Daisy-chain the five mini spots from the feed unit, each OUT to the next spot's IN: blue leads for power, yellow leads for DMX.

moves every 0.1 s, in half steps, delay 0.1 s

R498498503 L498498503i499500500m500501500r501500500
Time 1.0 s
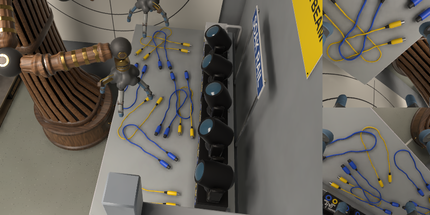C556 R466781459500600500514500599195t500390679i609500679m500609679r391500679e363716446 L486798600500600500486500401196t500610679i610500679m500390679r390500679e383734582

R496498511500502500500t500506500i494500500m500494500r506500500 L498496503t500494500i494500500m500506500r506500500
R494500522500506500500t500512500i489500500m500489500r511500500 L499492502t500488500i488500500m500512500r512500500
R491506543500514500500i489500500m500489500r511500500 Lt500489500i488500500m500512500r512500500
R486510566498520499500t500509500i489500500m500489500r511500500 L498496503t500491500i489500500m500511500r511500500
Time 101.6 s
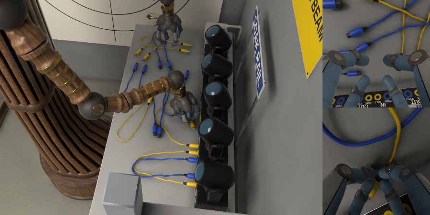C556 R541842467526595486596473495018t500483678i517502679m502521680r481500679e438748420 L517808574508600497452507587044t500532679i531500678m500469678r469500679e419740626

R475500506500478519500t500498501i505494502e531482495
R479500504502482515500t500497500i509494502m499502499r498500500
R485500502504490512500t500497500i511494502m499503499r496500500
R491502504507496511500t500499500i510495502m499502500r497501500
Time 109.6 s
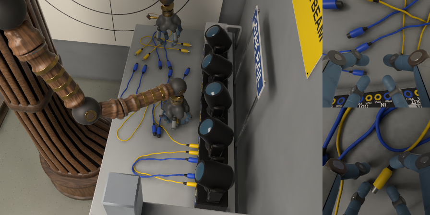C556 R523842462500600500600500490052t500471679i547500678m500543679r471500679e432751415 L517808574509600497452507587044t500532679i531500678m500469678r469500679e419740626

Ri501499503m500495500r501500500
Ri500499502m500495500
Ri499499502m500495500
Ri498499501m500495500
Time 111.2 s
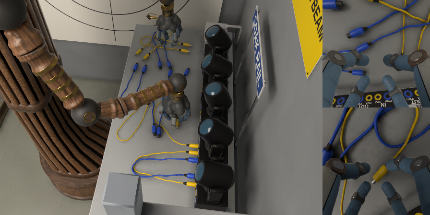C556 R524833461501600497599498485039t500471679i538500679m500529679r471500679e431751413 L517808574509600497452507587044t500532679i531500678m500469678r469500679e419740626

R513438489486526492500i496500500e518490501
R510456492490518494500i496500500
R503476495495510497500i495500500
Ri495500500
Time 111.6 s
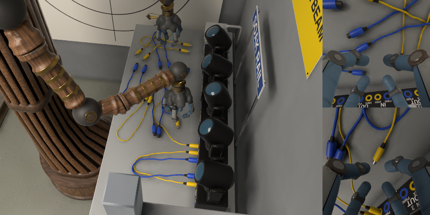C556 R527820459506599488594491468039t500471679i534500679m500529679r471500679e433749413 L517808574509600497452507587044t500532679i531500678m500469678r469500679e419740626

hold
hold
R498516503503510502500
R500536512508524502500
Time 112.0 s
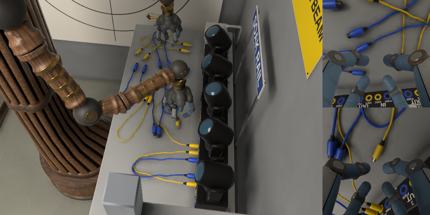C556 R527819459506599487594490466039t500471679i530500679m500529679r471500679e433749413 L517808574509600497452507587044t500532679i531500678m500469678r469500679e419740626

R500556519512536503500
R499568525517544503500
R498568522515540502500
R498560515510530499500
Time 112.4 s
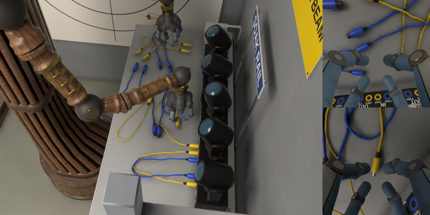C556 R528831463500600495582497443039t500471679i529500679m500529679r472500679e434750419 L517808574509600497452507587044t500532679i531500678m500469678r469500679e419740626

R497548505505516499500e508498507
R496536500t500504500i497500500m500496500r503500500
R498522496t500503499i497500499m500497499r503500499
R498512499t500506498i492500497m500492497r508500497
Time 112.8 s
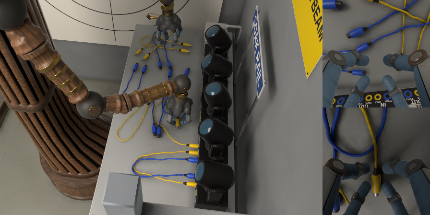C556 R527842465500600499573500432038t500471679i529500679m500529679r472500679e435750421 L517808574509600497452507587044t500532679i531500678m500469678r469500679e419740626

Rt500504500i496500500m500495500r505500500
Ri497500501m500501501r499500501
Rt500503501i498500501
Rt500504500i496500500
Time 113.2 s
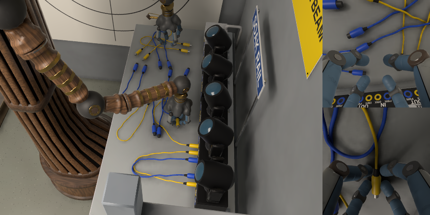C556 R528843466500600499573500432027t500477679i523500679m501524679r476499679e435750422 L517808574509600497452507587044t500532679i531500678m500469678r469500679e419740626

Rt500505500i495500500
Rt500504500r499501500
Rt500502500i496500500
Rt500502499i496500498m500494498r506501498
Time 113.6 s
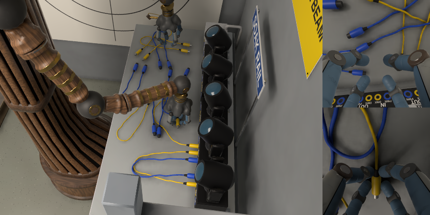C556 R528843466500600500573500432024t500482679i519500679m500526679r474499679e435750422 L517808574509600497452507587044t500532679i531500678m500469678r469500679e419740626

Rt500505497i491500495m500488495r511501495
Rt500509495i487500492m500484492r516500493
Rm499486493r513501493
R498502496r512501494
R498492496t500507496i488498493m498488494
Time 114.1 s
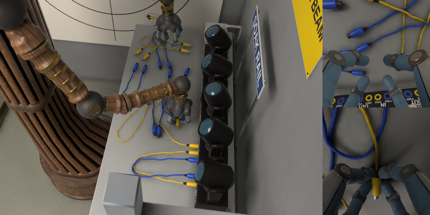C556 R528843466500600500573500432019t500484678i517501678m501522678r478498678e435750422 L517808574509600497452507587044t500532679i531500678m500469678r469500679e419740626

R498480496
R498464496500492500500
R498456496500482500500r510503495
R500460496498466499500
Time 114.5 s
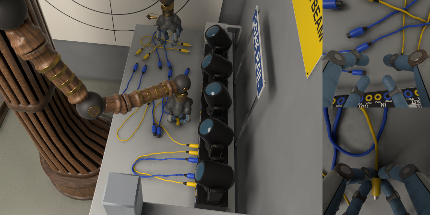C556 R528839465500600500575500434019t500484678i517501677m501522678r478498677e434751421 L517808574509600497452507587044t500532679i531500678m500469678r469500679e419740626

R501468494496448500500
R501474491496436500500e521484473
R502478489497432498500e519482467
R502480489497430498500i488497494m497488494r510504495
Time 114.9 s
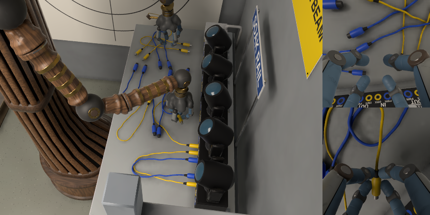C556 R528832464501600497594498465019t500484678i517501677m501522678r478498677e436749417 L517808574509600497452507587044t500532679i531500678m500469678r469500679e419740626

R502480489497430498500
R502482489498430499500
R503484490498430499500e516480465
R503490490499434497500i488496493r510505495e516480465
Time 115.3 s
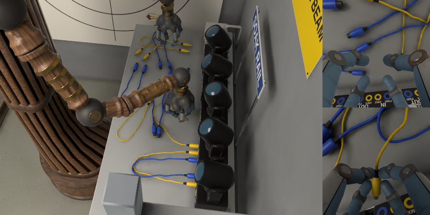C556 R529828462505600496598496519019t500484678i517501678m501522678r478499677e437746410 L517808574509600497452507587044t500532679i531500678m500469678r469500679e419740626

R507496488499442497500e516480470
R512506491499460497500
R518512492501478498500
R516512496500490500500
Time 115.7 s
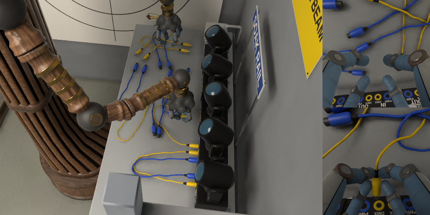C556 R532827461508600498581494558019t500484678i517501678m501523678r478499677e440743403 L517808574509600497452507587044t500532679i531500678m500469678r469500679e419740626

R511508497
R503504499
R499500497
hold
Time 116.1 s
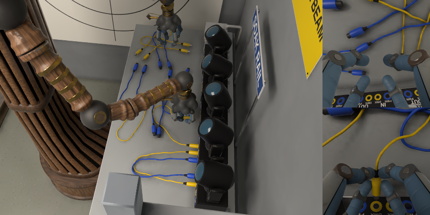C556 R535830460508600498578495562019t500484678i517501678m501523678r478499677e443741404 L517808574509600497452507587044t500532679i531500678m500469678r469500679e419740626

hold
R507498497499500497500t501507496i488495493r510506495
R515500498499500495500
R518498497499500495500
R518498497
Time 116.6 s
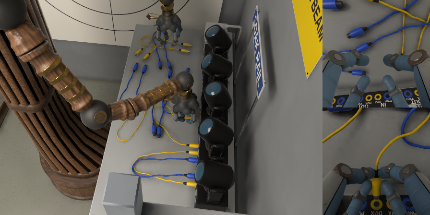C556 R537830460510599498578493562019t500484678i517500678m502523678r478499677e444741405 L517808574509600497452507587044t500532679i531500678m500469678r469500679e419740626

R515498495499502497500
R509498496
R508498498501500498500
R508498498
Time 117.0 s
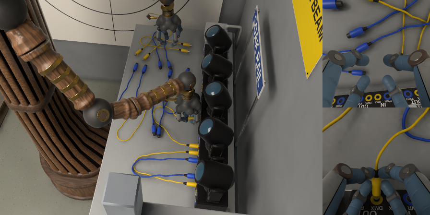C556 R541830460512599497579492561019t500484678i517500678m502523678r478499677e446740406 L517808574509600497452507587044t500532679i531500678m500469678r469500679e419740626

R507498497
R504498498t501508496i488495493m495488494
R504498498t501508495i488495493
Rt501508495r510507495
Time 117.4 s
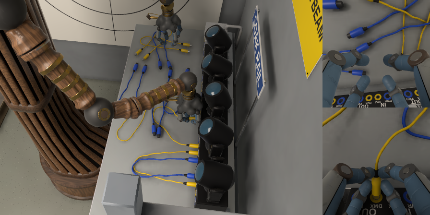C556 R542830459512599498579492561019t500483678i517500678m502522677r478499677e447739406 L517808574509600497452507587044t500532679i531500678m500469678r469500679e419740626

Rt501508495
Rt501508496
Rt501508496
Rt501508496
R502498497499500497500t502516490i477495485m494478487r521507488
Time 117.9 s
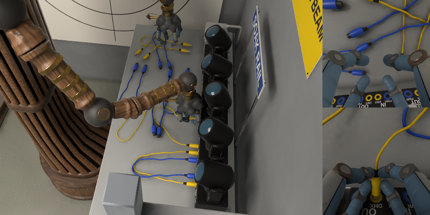C556 R542830459513599498578491562019t500483678i517500678m502521677r478499677e447739406 L517808574509600497452507587044t500532679i531500678m500469678r469500679e419740626

R502498497497500489500t502526481i463496471m495464474r535506475
R501498498499502483500t502530477i458496465m495459468r540506469
R499498497499502478500t502529478r539507470e469514489
R500496496497500477500t502528479r538507471
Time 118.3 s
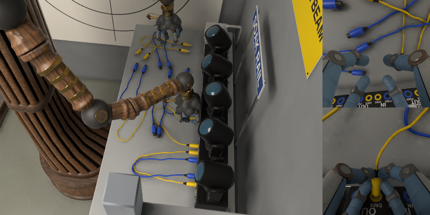C556 R542830459520598496578487562016t500485676i516501677m503520677r480498677e443742405 L517808574509600497452507587044t500532679i531500678m500469678r469500679e419740626

R502492497498500480500t502528480i460493467m491464472
R508488495499500486500t502528480r534509474
R511486493t502528479i460492466m490465472r533510475
R516484493499500495500t502528479
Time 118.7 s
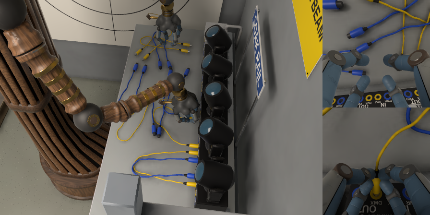C556 R542830459532595495575478562012t500485676i515502676m505517675r484496675e436745403 L517808574509600497452507587044t500532679i531500678m500469678r469500679e419740626

R518484492t502528479i460491466m489466473
R521486492t500527480i461498468m495465471r535505471
R525486489
R528488489
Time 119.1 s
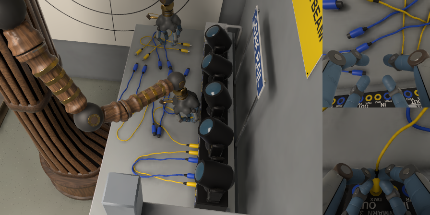C556 R543829459532595495575478562011t500485676i515502676m506516675r485494675e437744403 L517808574509600497452507587044t500532679i531500678m500469678r469500679e419740626

R528492489
R525492489
R525492489
hold
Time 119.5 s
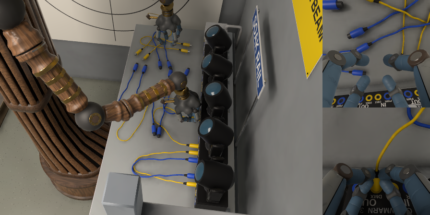C556 R545828459531595495575478562009t500485676i515502676m508514674r487492673e439743404 L517808574509600497452507587044t500532679i531500678m500469678r469500679e419740626

hold
R514496492t500515491i478499486m496482488r517504488
R506498494t500501500i499500500m500500501r501500500
R502498497t500499500i501500500m500501500r499500500
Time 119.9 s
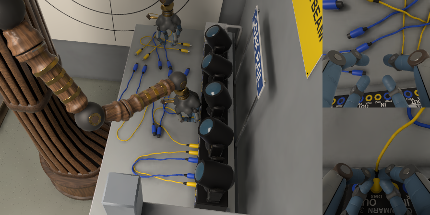C556 R545828459532595495575478562010t500485676i516502676m508515674r487492674e439743403 L517808574509600497452507587044t500532679i531500678m500469678r469500679e419740626

R497500498t500499500i501500500m500502500r498500500
R496502500t500499499i500501499m500502500r498500500
R496500500t500502499i498500499m500499499r502500499
R493494500t500496499i504500499m500504500r496501500
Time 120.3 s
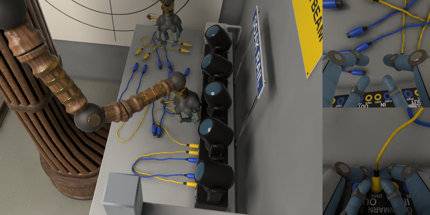C556 R545828459533594495575477562015t500482677i519502677m508517675r484492674e437744403 L517808574509600497452507587044t500532679i531500678m500469678r469500679e419740626

R488486500t500489501i510499501m496510502r490504502
R478470501t500486502i513498502m494511504r488506504
R467456501t500494503i506498503m494506504r493506504
R457452502502504501500t500501501i501499501r497504502e477506484
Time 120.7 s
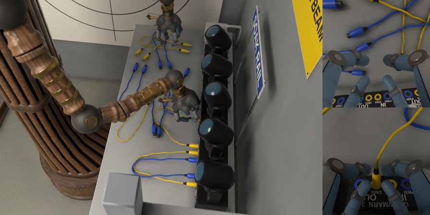C556 R542824460534594495575476562035t500471678i528501678m503525677r476497677e434745402 L517808574509600497452507587044t500532679i531500678m500469678r469500679e419740626

R448454502501510503500m498500501r499502501
R443466498501526505500t500502500i498500500
R439482496503542511500r499501501
R439496494505554515500
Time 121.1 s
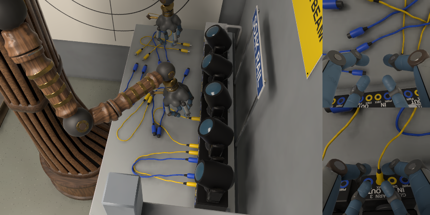C556 R530815460531595492583477550033t500473679i527500678m501526679r474499678e427748401 L517808574509600497452507587044t500532679i531500678m500469678r469500679e419740626

R438504491507562516500m499501500e474526543
R437506488508568514500e471526545
R437506488507570511500e461526549
R433506488507570509500e453526556
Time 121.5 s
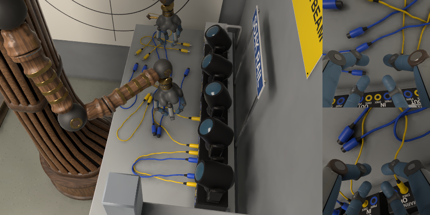C556 R517816458515598487599485505034t500473679i527500679m500527679r473500679e419755410 L517808574509600497452507587044t500532679i531500678m500469678r469500679e419740626

R431506487506570506500e445526561
R433508488504568505500
R439510489501564503500
R453508493499548502500
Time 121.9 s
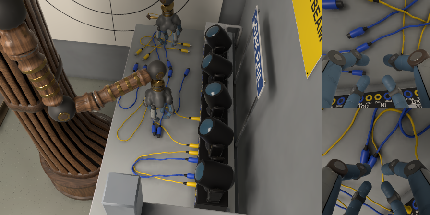C556 R503817455505599487589490455034t500473679i527500679m500527679r473500679e405761424 L517808574509600497452507587044t500532679i531500678m500469678r469500679e419740626

R468506495499530502500
R481504496499516502500
hold
R494500494
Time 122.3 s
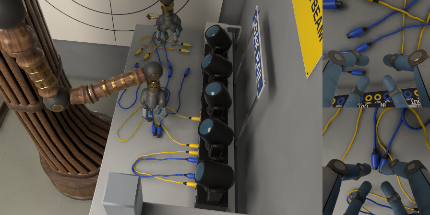C556 R497818455501599487577490437034t500473679i527500679m500527679r473500679e396763438 L517808574509600497452507587044t500532679i531500678m500469678r469500679e419740626

hold
hold
hold
hold
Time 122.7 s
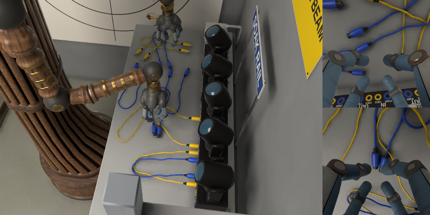C556 R497818455501599486578490438034t500473679i527500679m500527679r473500679e396763438 L517808574509600497452507587044t500532679i531500678m500469678r469500679e419740626

R494500499
hold
hold
hold
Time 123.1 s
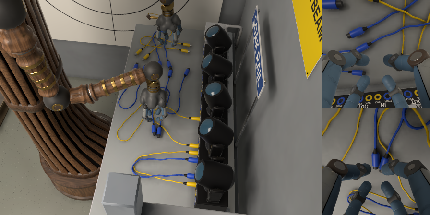C556 R497818455501599486578490438034t500473679i527500679m500527679r473500679e396763439 L517808574509600497452507587044t500532679i531500678m500469678r469500679e419740626

R494516499t500505500i495500500m500495500r505500500
R494536499500498500500
R494554499t500505500i495500500r506500500e484502539
R494566499498498499500t500501499i498500499m500499499r502500499e486500536
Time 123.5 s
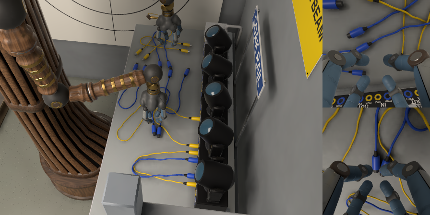C556 R497824455501599486578491438026t500478679i523500679m500523679r477500679e395764442 L517808574509600497452507587044t500532679i531500678m500469678r469500679e419740626

R494564499t500504498i494500497m500494497r506500497e490500520
R496554495499498497500t500501500i498500500m500498500r502500500e497500505
R497542493501498498500t500502499i497500499m500497499r504500499e499500497
R497530493t500504498i494500497m500494497r507500497
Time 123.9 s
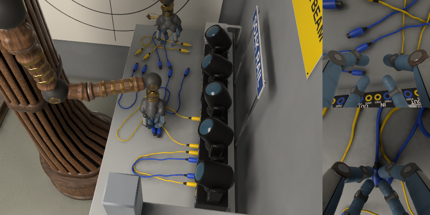C556 R496837455501599486579490439020t500480678i519500678m500520678r481500678e392764448 L517808574509600497452507587044t500532679i531500678m500469678r469500679e419740626

R498518496t500509495i487500493m500488493r514500492
R496514500t500505498i493500497m499493497r509502496
R489514498t500500501i498500500m499497500r505503498
R482512494i499500500
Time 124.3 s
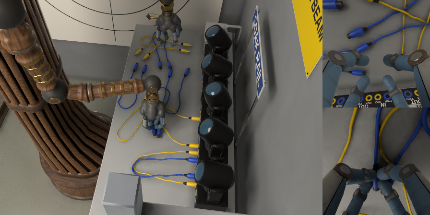C556 R496839454502599485579489439009t500487675i515500676m503515674r483496677e392763448 L517808574509600497452507587044t500532679i531500678m500469678r469500679e419740626

R476512493
R470512492
R468512491t500499500
R475512492m496500501
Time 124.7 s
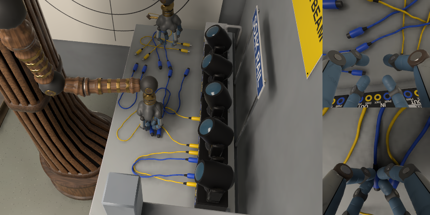C556 R493839453503599486579489440011t500485676i516500677m504515674r483496677e387763458 L517808574509600497452507587044t500532679i531500678m500469678r469500679e419740626

R482514494505500503500t500497501i500500499m496502502r501504499
R489514498507500504500t500494502i504500501m496505503r496504501
R492516502510500503500t500489502i511500502m496511504r490504502
R493518503511502504500m496512505r490504502
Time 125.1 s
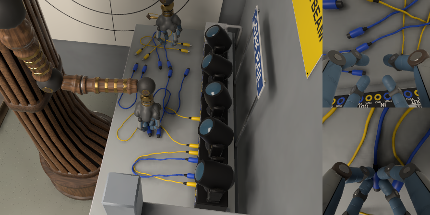C556 R490840452502599489579491440018t500481678i518500677m504518676r480497678e385762461 L517808574509600497452507587044t500532679i531500678m500469678r469500679e419740626

R496512500510502503500t500494501m496509503r492503501
R497506498511500502500m496507502r494503501
R498502496512500500500
R498498496509500501500t500502500i498500500m499500500r499501500
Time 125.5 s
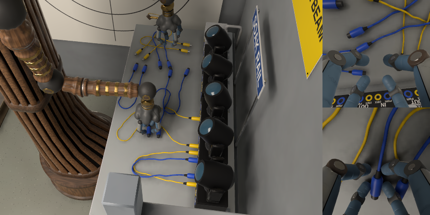C556 R490843453500600496579498439037t500473679i527500679m500530680r471500679e386762460 L517808574509600497452507587044t500532679i531500678m500469678r469500679e419740626

Rt500505500i496500500
Rm501498499r501499499
Rt500505500i495500500
Rt500505500i495500500
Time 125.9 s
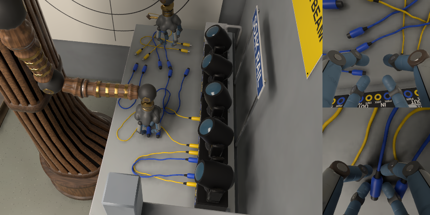C556 R490843453500600499579500439033t500478679i524500679m499530679r470500679e386762460 L517808574509600497452507587044t500532679i531500678m500469678r469500679e419740626

Rt500505500i495500500
Rt500505500i500500499
Rt500505500i501500499r500501500
Rt500505500
